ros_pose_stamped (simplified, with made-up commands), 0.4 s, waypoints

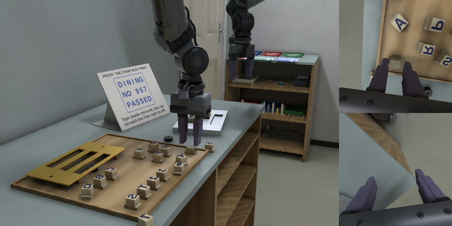R 249 -309 113, 0 0 -100, -59 -81 0, 74. L 222 300 47, 0 0 -100, 100 0 0, 29. Base. Camera -116 1145 382, 41 -87 -28, -91 -42 -1
right_pose: {position: {x: 0.2492, y: -0.3094, z: 0.1131}, orientation: {x: 0.951, y: -0.308, z: 0.000, w: 0.001}}
right_gripper: {position: 0.0740}
left_pose: {position: {x: 0.2220, y: 0.2998, z: 0.0469}, orientation: {x: -0.706, y: -0.708, z: -0.002, w: 0.000}}
left_gripper: {position: 0.0289}
base: {forward: 0.0000, left: 0.0000, turn_left: 0.000}

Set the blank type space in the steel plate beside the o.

right_pose: {position: {x: 0.2491, y: -0.3094, z: 0.1131}, orientation: {x: 0.951, y: -0.308, z: 0.000, w: 0.001}}
left_pose: {position: {x: 0.2211, y: 0.3028, z: 0.0290}, orientation: {x: -0.714, y: -0.700, z: -0.001, w: 0.001}}
base: {forward: -0.0001, left: 0.0001, turn_left: 0.000}
